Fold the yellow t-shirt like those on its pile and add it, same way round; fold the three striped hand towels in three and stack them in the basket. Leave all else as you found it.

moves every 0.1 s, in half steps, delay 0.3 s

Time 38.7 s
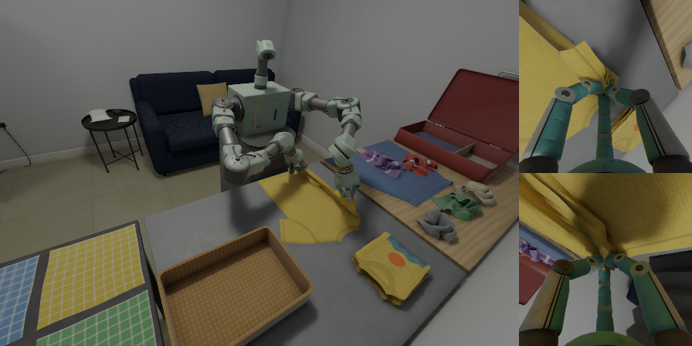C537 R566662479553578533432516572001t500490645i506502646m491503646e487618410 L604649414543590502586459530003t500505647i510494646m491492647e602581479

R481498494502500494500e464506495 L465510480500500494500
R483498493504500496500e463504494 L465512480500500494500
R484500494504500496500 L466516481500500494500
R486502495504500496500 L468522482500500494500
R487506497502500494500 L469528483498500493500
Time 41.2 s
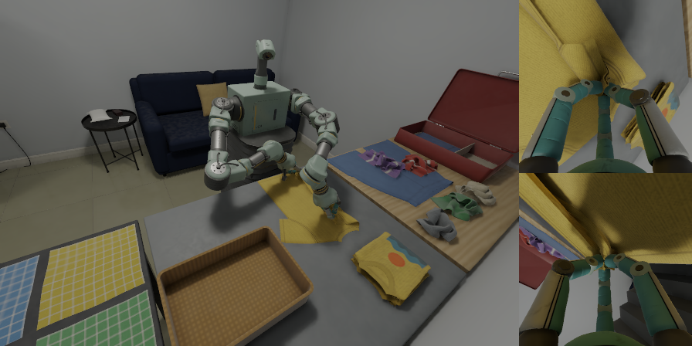C537 R560665476561569538434519573001t500490645i506502646m491503646e470626409 L589664404555584502579447530003t500505647i510494646m491492647e579595467

hold
hold
hold
hold
hold
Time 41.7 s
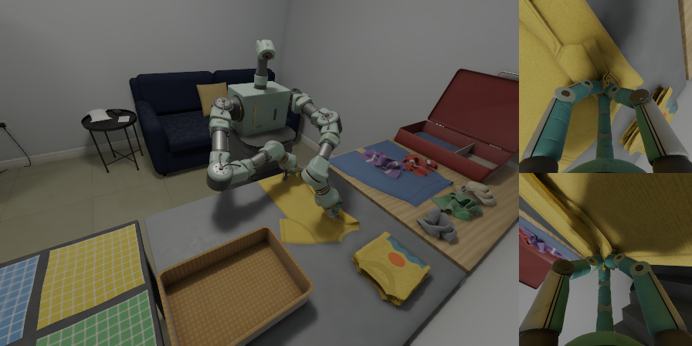C537 R561665477562569538434518573001t500490645i506502646m491503646e472628409 L592665406556583502579446530003t500505647i510494646m491492647e582595468

L503498503
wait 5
Rt500526482i466482467m535482467 Lt500471478i467520470m535523467
R500498503499500501500t500517489i476487479m525487479 L500496503t500482486i476514481m525517479
Rt500497498i499501495m502501495 Lt500506496i498502495m502504494
Rt500482501i517511500m485511500 Lt500521500i514492501m485494500
R499496504t500479502i521513501m481513501 L499496501t500524501i517489502m482490501
Rt500480502i523514502m479514502 Lt500522502i519487503m480489502
Rt500493501i511507501m490506501 Lt500509501i509494502m491494501
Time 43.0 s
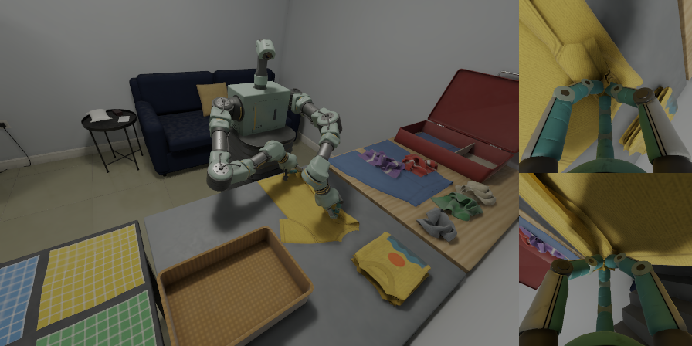C537 R561665477561569538434518573004t500488644i507503645m491503645e472627409 L592665405556583502579446530005t500509645i511495644m491494645e582595468

Ri503502500m498501500 Li502498500m497499500
R499498501t500503500i500500501 L499498504t500498500i499501500m501500500
R499498501t500502500 L497496503m501501500
R493494499i500500501 L494494500
R490492496 L491492498
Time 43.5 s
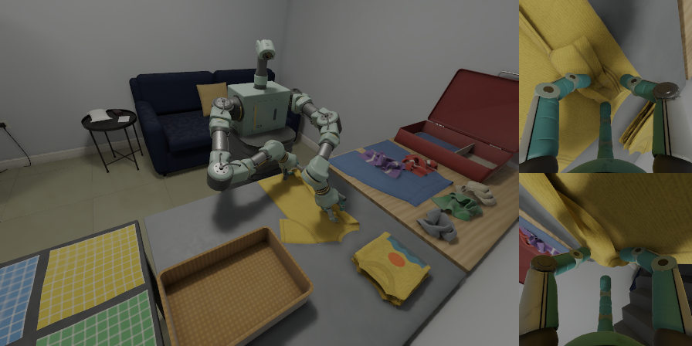C537 R561665477561569538434518573046t500469647i526515646m473516646e473627409 L592665405556583502579446530046t500531647i527484647m473484646e582595468

R487488494 L488490495
R485488492 L486490495
R485486492e481480494 L486490495
R483486493499500501500 L486488495499500501500
R478480491495500506500 L481480494499500504500
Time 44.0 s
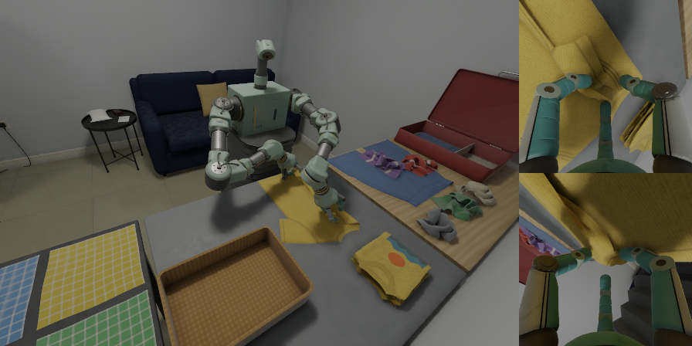C537 R560664476561569538434518573044t500470646i526515647m474515646e471627409 L591664404556583502579446530044t500530647i526485646m474485646e580595467

R475472489492500512500 L477472493498500509500
R474464485488500516500 L473466492499500513500
R474460485488500519500 L471462490498500514500
R472460483487500521500 L470462492500502516500
R472460483487500521500 L470462492500500516500
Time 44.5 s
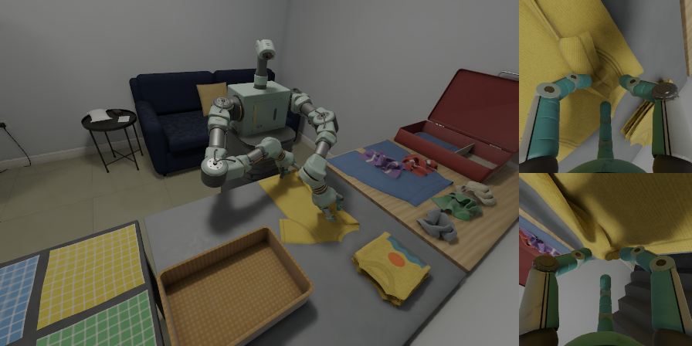C537 R556661474559572536433518572044t500470646i526515647m474515646e468622407 L587661403554584502580448530044t500530647i526485646m474485646e577594467

R472460483487500521500 L470460492500500516500
R474462485488498519500 L473462492498500514500
R480472490492498515500 L480470496
R488482495495500509500
L495492503500500503500
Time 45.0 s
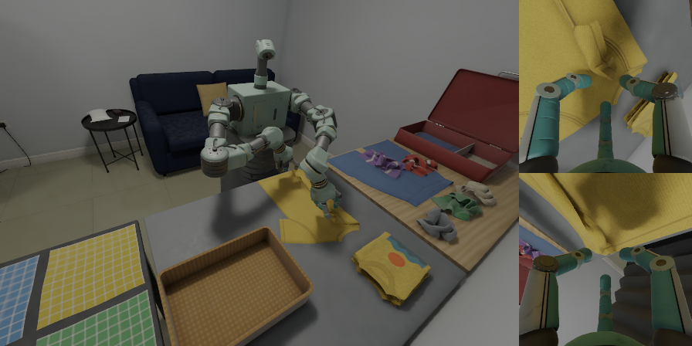C537 R550654470549582530431515571044t500470646i526515647m474515646e470608405 L581655400546589501585456530044t500530647i526485646m474485646e575591466

hold
hold
hold
R515500508492496512500t500495500i504502500m496502501 L511500512498512509500t500504500i503498500m496498500
R528500511486492522500t500489500i509505500m491505501 L520500520494524519500t500508500i507496500m493496500
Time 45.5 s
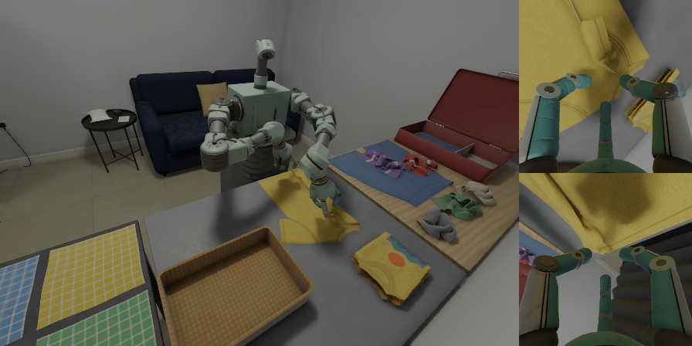C537 R548651468545585528431514571044t500470646i526515647m474515646e470602405 L579652399542591501586459530044t500530647i526485646m474485646e573589466

R541502515479488532500m491505500 L530500526492534527500i506496500
R548502515477486535500 L536500532491540532500
R546502517475486537500 L533498532491540532500
R543502514475486537500e622432549 L529500531491542532500
R542502516475488537500e620432558 L527500529491540532500
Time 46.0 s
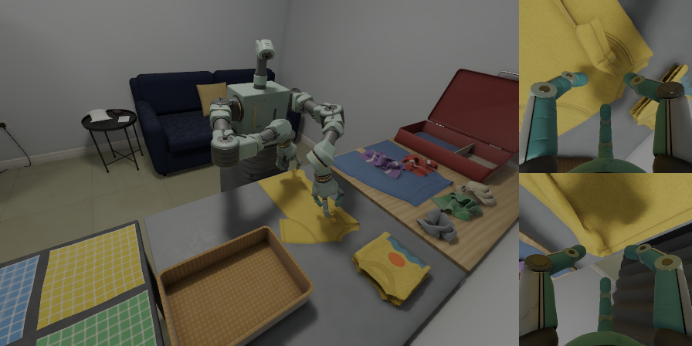C537 R551652469535591524427511567062t500460647i534519647m467519647e479598406 L581653401534594495592468521058t500537647i532482647m468482646e583587469

R543502514475488537500e616438565 L530500529491542532500
R543504514475488537500 L530500529491540532500
R546504514475486537500 L531500528491540532500
R543504514474486536500 L531500528491540532500
R543504514474486536500 L531502528491540532500
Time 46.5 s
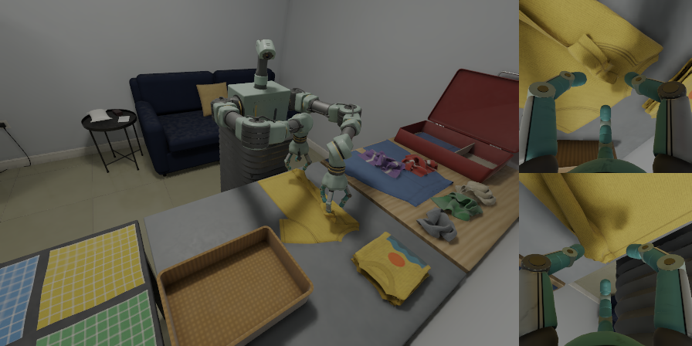C537 R559653471510599510420502559065t500459647i535520647m465520646e503585415 L586654406511598483599488496060t500538647i533481647m467481646e605589480

R543504514474488536500 L530502526491542532500
R543504514475488537500 L530502526491542532500
R543504514475488537500 L528502525491542532500
R539506513477488535500 L527506524492538530500
R530520511483490525500 L522520520494528522500
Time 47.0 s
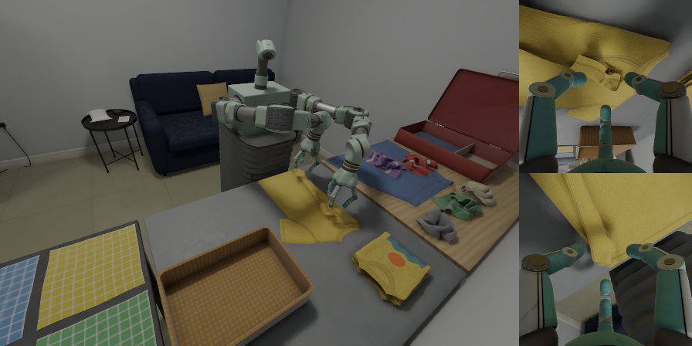C537 R567654473485599494416491553065t500459647i535520647m465520646e523577431 L592654411485596478595508470060t500538647i533481647m467481646e619595491

R519536509 L515534513
R510550506 L508548509
R506554505 L506552505
R502542504 L503540505
R502524504
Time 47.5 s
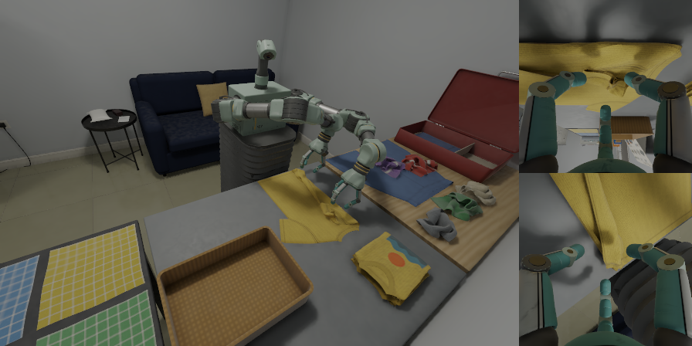C537 R574658475468593481415480549065t500459647i535520647m465520646e538576450 L596658415465591479585520451060t500538647i533481647m467481646e625602497

L500508503
hold
hold
hold
hold
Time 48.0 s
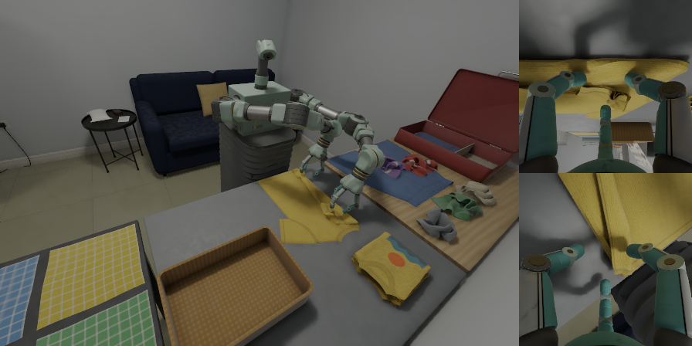C537 R575664475468593481415481549065t500459647i535520647m465520646e540581451 L597664415465591479584521451060t500538647i533481647m467481646e625606498

hold
R496498499 L494496500
R494496498 L492496501
hold
R496496499 L494496500
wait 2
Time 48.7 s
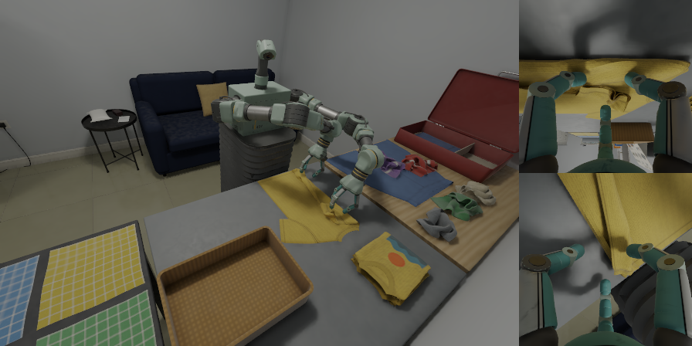C537 R575664475468593481415481549065t500459647i535520647m465520646e540581451 L597664415465591479584521451060t500538647i533481647m467481646e625606498

hold
R490496496 L490496496
R481496491 L481496491
R472496486499502499500 L474496487
R469496483 L471496485
R469496483 L469496483
R471494485 L469496483
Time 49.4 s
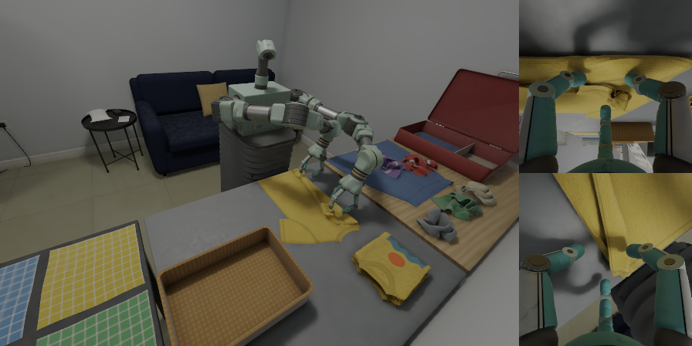C537 R573664474468593480415481549065t500459647i535520647m465520646e539581450 L596664414465591479584521450060t500538647i533481647m467481646e625606497

R469496483 L471496485
R466496484 L471496485
R465498482 L469496483
R465498482 L469498483
R466498481 L469498483
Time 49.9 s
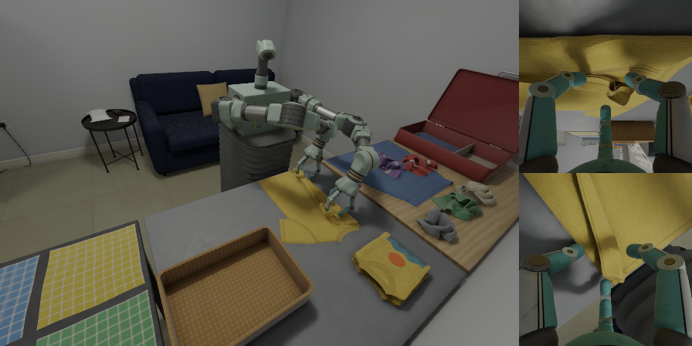C537 R568664471468593480415481549065t500459647i535520647m465520646e536579445 L590664411465591479584520450060t500538647i533481647m467481646e622606494

R469496483 L471498485
R477496487 L477498490
L486498495
hold
hold
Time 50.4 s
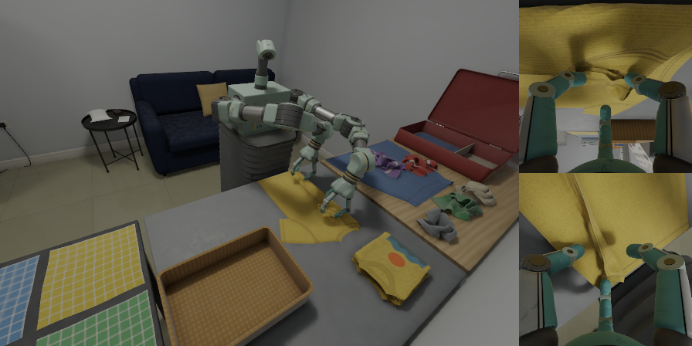C537 R562664467468593480415481550065t500459647i535520647m465520646e532578440 L585664408465591479584520450060t500538647i533481647m467481646e618606490

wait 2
R497498500
hold
R494498500 L494498500
R487500497 L489498498
R478502494 L481500494
R473504492 L477502493
R471504490 L473502492
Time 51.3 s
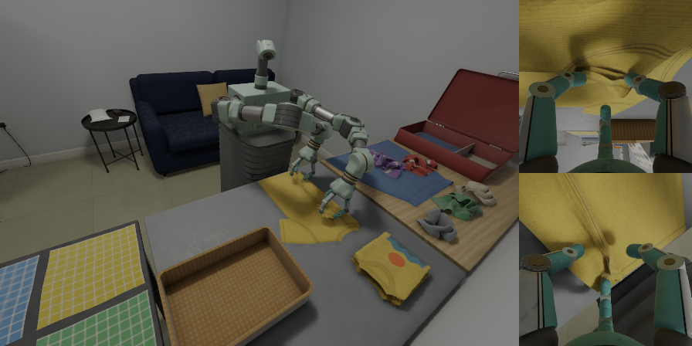C537 R561664467468593480415481550065t500459647i535520647m465520646e531578439 L584664407465591479584520451060t500538647i533481647m467481646e617607489

R471502488 L470502489
R469500486 L467500486
R469500483 L466500484
R469500483 L465500482
R469500483 L463500481
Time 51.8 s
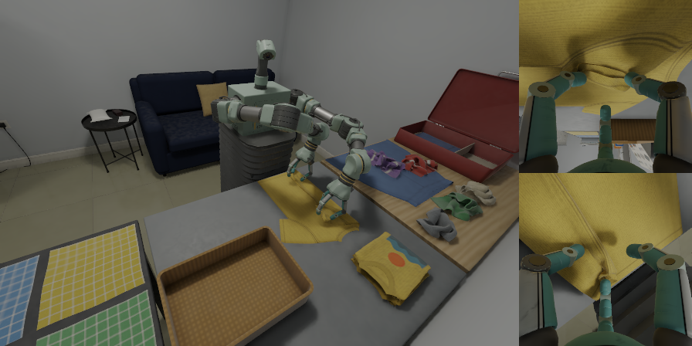C537 R557665465468593480415481549065t500459647i535520647m465520646e528578436 L581665406465591479584521451060t500538647i533481647m467481646e615607487

R472500486 L469500483
L478498489
hold
R496498499499500501500
hold
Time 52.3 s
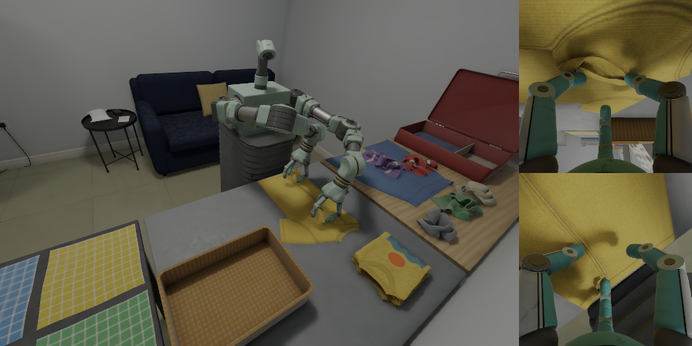C537 R552665462468593480415481549065t500459647i535520647m465520646e524578432 L574665402465591479584521450060t500538647i533481647m467481646e611607483

hold
hold
R491492498 L487498502499502501500
R487486494 L479498500
R480480490501500499500 L470500500
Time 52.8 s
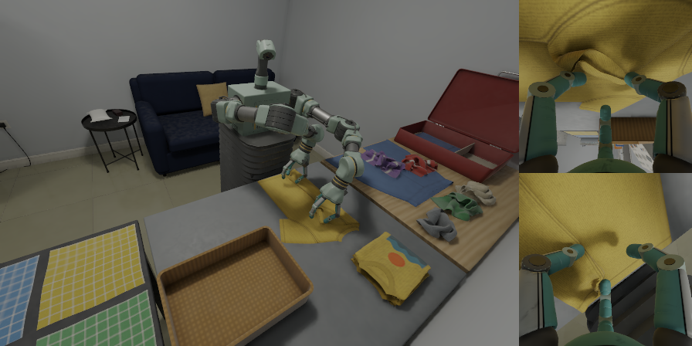C537 R551665461468592480415481549065t500459647i535520647m465520646e524577432 L573665401465591479584520451060t500538647i533481647m467481646e609607482

R478476489 L467500498
R477474487 L469500496
R477474487 L468498493
R474472487 L471498493
R474472487 L473496492
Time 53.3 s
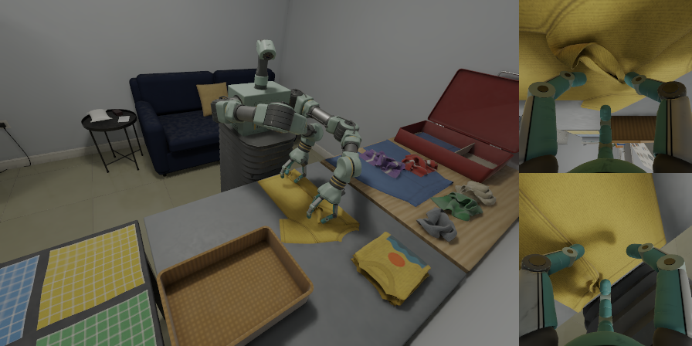C537 R548663460468593480415481549065t500459647i535520647m465520646e521576430 L570665401465591479584521450060t500538647i533481647m467481646e609608482

R474472487 L471496490
R475474489 L473496492
R483480493 L478498494499500499500
R490486496
R496492499 L494498500
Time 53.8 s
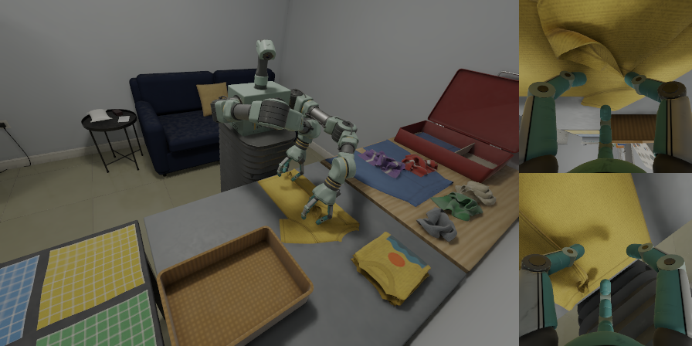C537 R544658457468593480415481549065t500459647i535520647m465520646e516571428 L565666399465591479584521450060t500538647i533481647m467481646e605608479

hold
hold
hold
hold
hold
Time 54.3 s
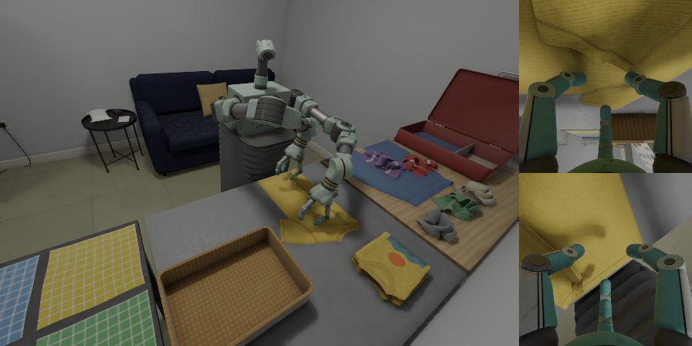C537 R542656456468593480415481549065t500459647i535520647m465520646e514569427 L562666398465591478584520450060t500538647i533481647m467481646e604608478

L500496503
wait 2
R482490490501512493500 L505484510505500494500
R465482477501524487500 L508470515508500488500
R450474466503536481500 L510456519510500482500
R441470461504540480500 L508452521512500481500
R441468461504542480500 L508450521512500481500
R441468461503542479500 L511450521513498479500
R444470461502542480500 L513450522513498479500
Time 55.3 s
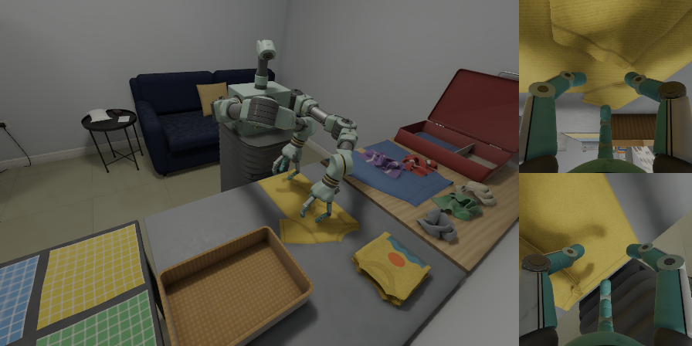C537 R538654453472595485420486559065t500459647i535520647m465520646e507569423 L564662400470594482585517450060t500538647i533481647m467481646e603604478

R444470461502542480500 L513450522513500479500
R442470462504542480500 L513450522512500481500
R441470461504542480500 L513452522512500481500
R441470461504542480500 L513452522512500481500
R442470462502542480500 L513452522513500482500
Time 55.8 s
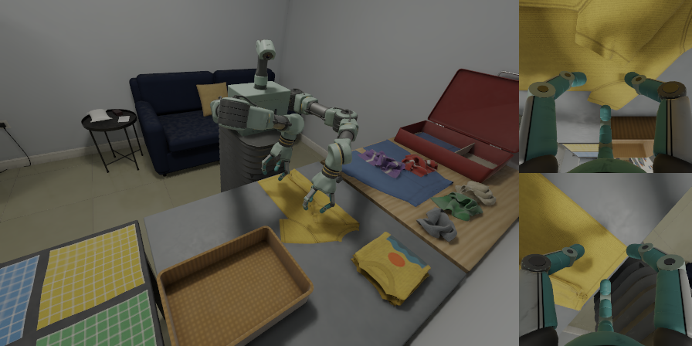C537 R527648445482598493438494578065t500459647i535520647m465520646e484568414 L566653404483598489587510452060t500538647i533481647m467481646e601594477

R444468464502542480500 L513450522514500481500
R447470466502540480500 L513452522513500482500
R460478476502528486500 L508464518
L505478512505500491500
hold
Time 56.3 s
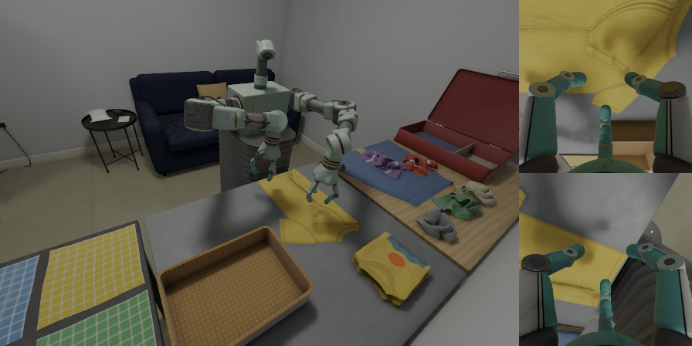C537 R516643438495600499462499592065t500459647i535520647m465520646e459570410 L569644407495600497588503452060t500538647i533481647m467481646e597584476

R500496500500502500500
hold
hold
R499496477500516500500t500504500i496498500m503498500 L487498518500512500500t500495500i497502500m504502500
R497494452500530500500t500511500i491495500m509495500 L475498534500526500500i496503500
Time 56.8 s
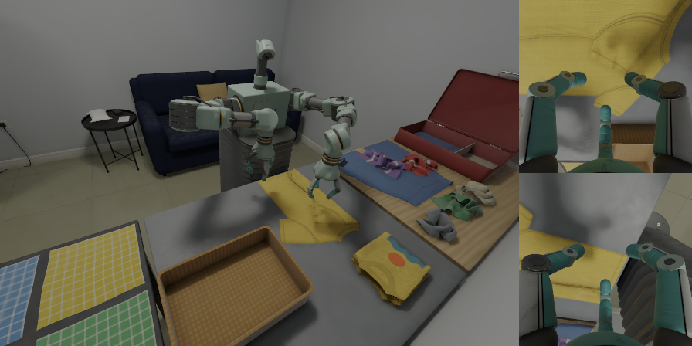C537 R513641435500600500471500596065t500459647i535520647m465520646e448571411 L570641409500600501588500453060t500538647i533481647m467481646e594580475

R497492428500542500500t500508498i490494497m510494498 L465498549499538501500t500495500m504502500
R496492419500548500500t500502500i498498500m502499500 L461496553499542501500t500495500i496502500m504502500
R496490417500550500500t500501500i499499500m502499500 L459496555499542501500t500497499i497502499m503502499
R496490417497550500500t500512497i486492495m514492495 L458496554500544500500t500487496i484509495m515509495
R496492417497550500500t500502501i498499501m502499501 L457498555500544500500t500496499i495503499m505503499
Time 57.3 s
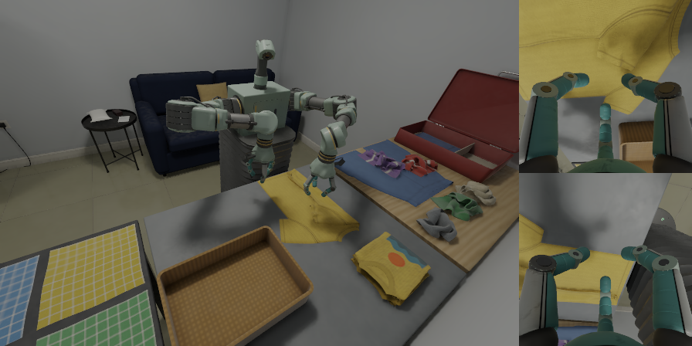C537 R512641428500600500485500599047t500468646i527516646m472516646e445572411 L567641413500600500581500442051t500533647i529483646m471483646e596579477

R495492415497550500500t500507498i490495497m509495497 L457498555500544500500t500489496i486508495m514508495
R496492417500550500500t500496502i506504503m495503503 L458498556500544500500t500506502i506496503m494496503
R496492417500550500500 L459496555500544500500
R496492417500550500500i506503502m495503502 L459496555500544500500
R498492421497548500500 L458498554500544500500
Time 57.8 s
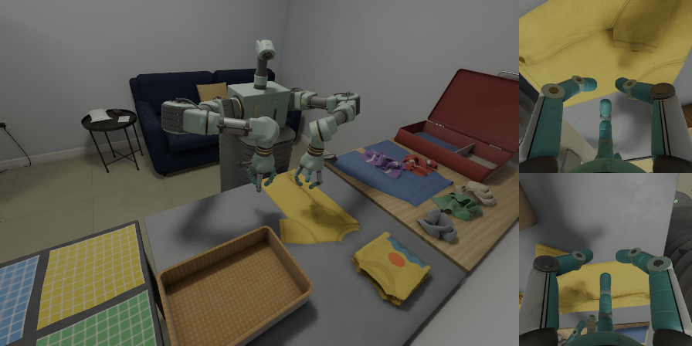C537 R511640411500600500518500598034t500473645i521512645m479512645e442574412 L559641423500600500562500421025t500522644i517490643m482490643e600576480

R506500436497546500500 L457504545500546500500i502499500e500508497
R517508456499544501500 L455510535501548501500e492512491
R525516474500542500500 L454514528501552501500
R532520482500542500500 L453518526501552501500
R532520485499542499500 L453518526499554501500
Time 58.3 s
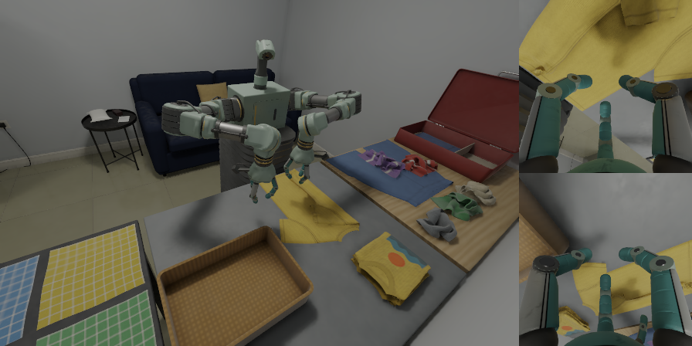C537 R511639396500600500548500588043t500470647i526515647m474515646e442575411 L551641432501600499536499407043t500530646i525485647m474485647e601575481

R533520487499540499500 L453518526499552501500
R533520487499540499500 L455518524499552501500
R533520487500540500500 L453518523500552500500
R533520487500542500500 L453518523500554500500
R532522485500542500500 L453518523500554500500
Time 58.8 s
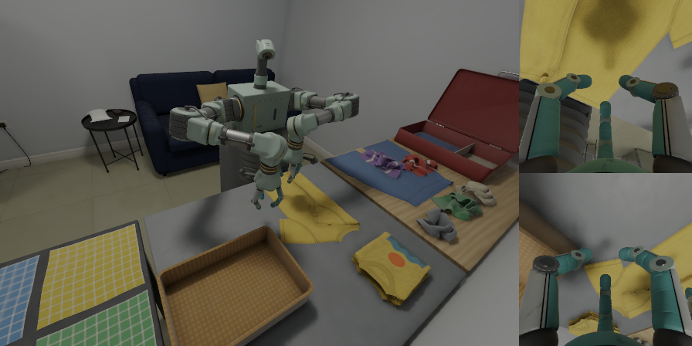C537 R517643392500600500570500571043t500470647i526515647m474515646e448578409 L542645436500600500502500400044t500530646i526485647m474485647e598577479

R532520485500540500500 L453518523500554500500
R532522485500540500500 L455518524500552500500
R533520487500540500500 L455518524500552500500
R533520487499542501500 L455518524500552500500
R532520485497542500500 L455518524500552500500
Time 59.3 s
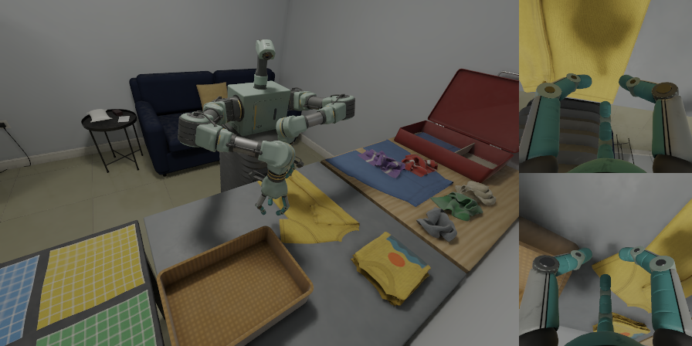C537 R523648389500600500587500550043t500470647i526515647m474515646e454581407 L533649440500600500468500405044t500530646i526485647m474485647e593578476

R532520485497540500500 L452518524500552500500
R530522487499540499500 L453518523500552500500
R533520487500540500500 L453518523500552500500
R533520487500542500500 L455518524500554500500
R530520487500540500500 L456516523499550501500
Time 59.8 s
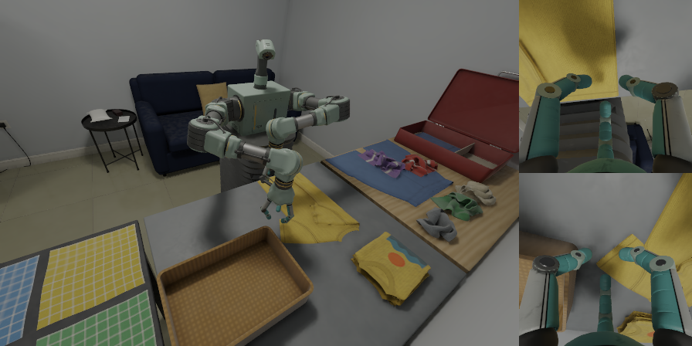C537 R529652385500600500597501525043t500470647i526515647m474515646e461585406 L524653444500600500438500422044t500530646i526485647m474485647e587579473

R524514491 L468512518499538501500
R512508495499516499500 L481506513
R506500500
hold
hold
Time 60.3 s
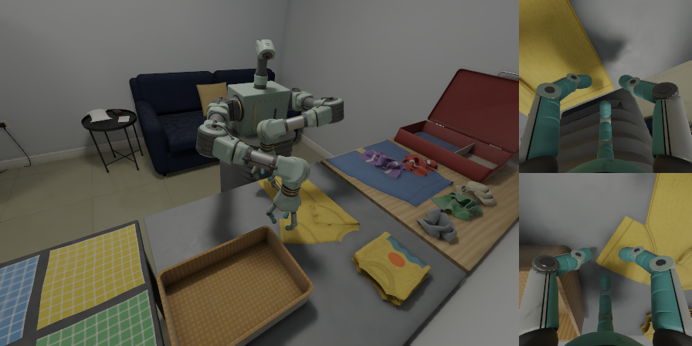C537 R534656382500600500600500501043t500470647i526515647m474515646e468588406 L516656448500600500416500445044t500530646i526485647m474485647e581580470

hold
hold
hold
R502496507 L501498501
hold
L503498503
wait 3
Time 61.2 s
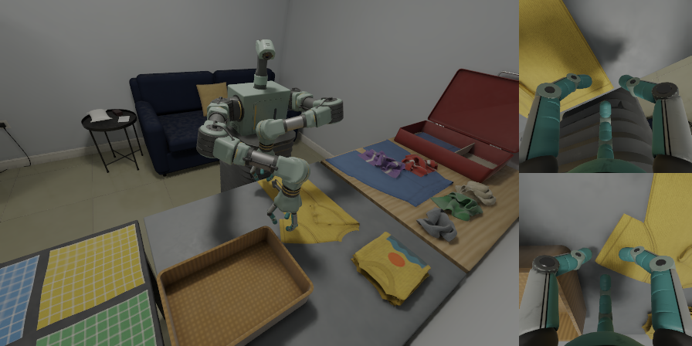C537 R535657382500600500600500500043t500470647i526515647m474515646e468589406 L515657448500600500415500447044t500530646i526485647m474485647e580580470

hold
R500508500t500503499i496498499m503498499 L497508503t500498500i497502499m504502499
R499520499t500512496i484491494m515491494 L496518504t500488496i485509494m516509494
R497530497t500503499i496498499m504498499 L495528506t500497500i496503499m505503499
R497534497t500513496i484491493m516491493 L495534506t500487495i484509493m516510492
R497536497t500496502i505503503m496503503 L496534507t500504502i505497503m494497503
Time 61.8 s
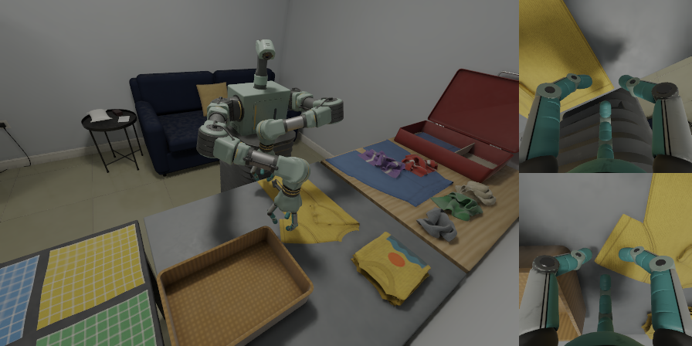C537 R535657382500600500600500500041t500472646i524514646m475514646e469589406 L516657448500600500415500447041t500529646i525486646m476486646e580580470

R497534497500500500500i506503503m495503503 L496536507
R496536499t500493503 L495534506500502500500
R496534499m495503502 L495534506
R497524500 L495524506
hold
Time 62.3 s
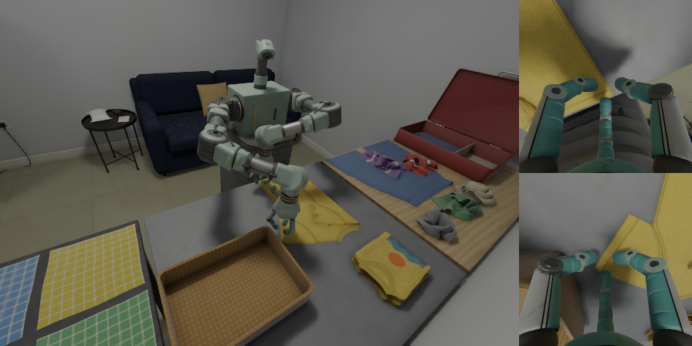C537 R534664381500600500600500499030t500476646i519511646m481511645e469593405 L515664449500600500415500447030t500525646i519489646m481489646e579584468

R499502501
hold
hold
hold
R500498503 L501500501
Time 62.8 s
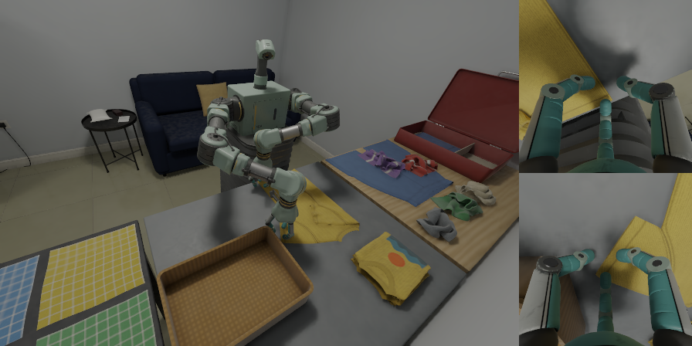C537 R534668381500600500600500499035t500474646i522513647m478513647e469596405 L514668449500600500415500448035t500526646i522487646m478487647e578588468

R500500503 L501502501
R500504503 L500504503
R500506503 L500504503
R500506503 L500506503
R500506503 L500506503
R500506503 L502506504
R500508503 L502504504
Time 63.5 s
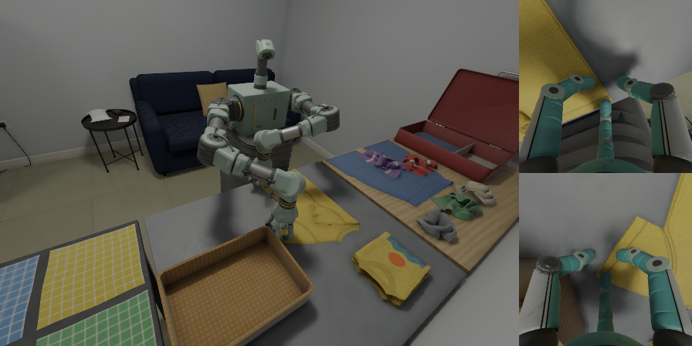C537 R534669381500600500600500499035t500474646i522513647m478513647e469596405 L514669449500600500415500448035t500526646i522487646m478487647e578588468

Ri500501500 L500506503
R500506503
L501504501i501499500
R500504503m499501501
Ri501502501 Li501499501m498499501
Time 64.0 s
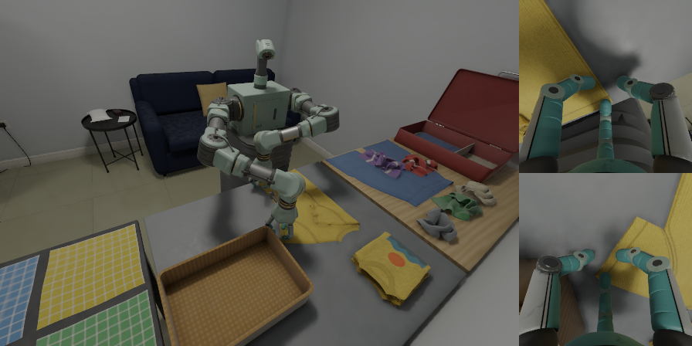C537 R534670381500600500600500499035t500474647i522512646m478512646e469597405 L514670449500600500415500448035t500526646i522488646m478487646e578589467

Rm499502501
Ri501503501
hold
Lm498499501
Rm498503501
hold
R500504503501500501500
Rt500505500i497499501m503499501 Lt500495500i497502501m503502501
R503504503m504498500 L504502501
Rt500505500i496498500 L508502499i497502500m504502500
R503506503t500505500i496498500m504498500 L510504498t500495500i496502500m504502500
R503504503t500505500i496498500m504498500 L510502498t500496500i496502500m505502500
R503504503t500505500i496498500 L510502498t500496500i496502500
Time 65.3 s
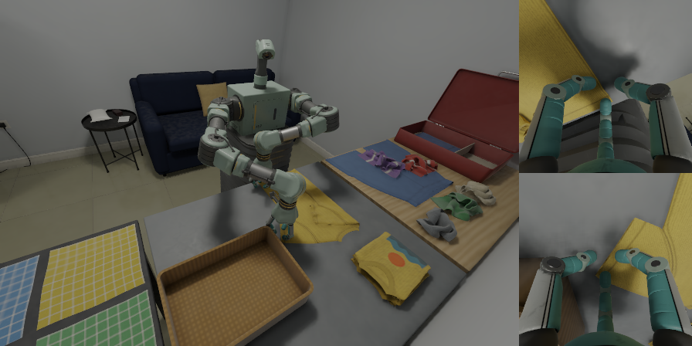C537 R534670381500600500600500500029t500478647i520511647m480511646e469597405 L514669449500600500415500448029t500522646i520489647m480489647e578589467

R504504504t500505500i496498500m503498500 L510502498t500495500m504502500
Rt500505500i496499501m503499501 L510502498i497502500m504502500
R504504504t500505500i496499501m503499501 L510502498t500496500i497501501
R503504503t500505500i496499501m503499501 L510500498t500495500i497501501m503501501
R504504501t500505500i496498500m504499500 L511500496i497501501m503501501
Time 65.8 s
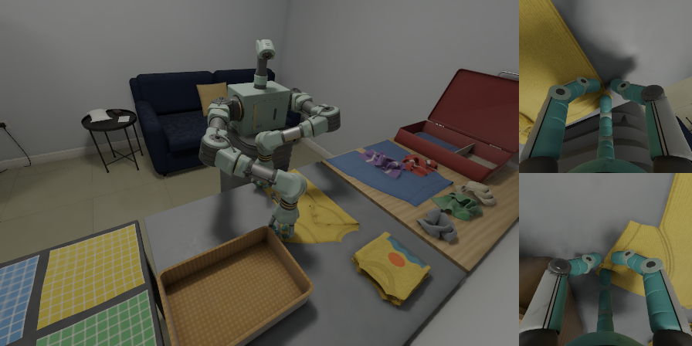C537 R535670381500600500600500500017t500485647i515508646m485508646e470597405 L516670448500600500415500448016t500516646i515492646m486492646e579589468

R504504501t500505500i495498500m504498500 L511502496t500495500i497501501m503501501
Rt500505500m504498500 L510502498t500495500i497502500m504502500
R503506503t500505500i495498500m504498500 Lt500495500i496502500m504502500
Rt500506499i500501500m505498500 Lt500495500i496502500m505501500
R500506503t500503498i498500499m502500499 Lt500494499i499500500m505501500
